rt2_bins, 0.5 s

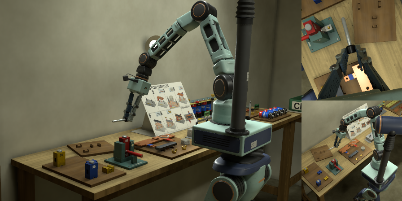R 515 74 176, 12 33 -94, 98 -17 6, 22. Base. Camera -727 1470 581, 61 -77 -17, -78 -63 3

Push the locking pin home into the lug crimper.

0 63 117 98 129 127 152 255 128 128 128
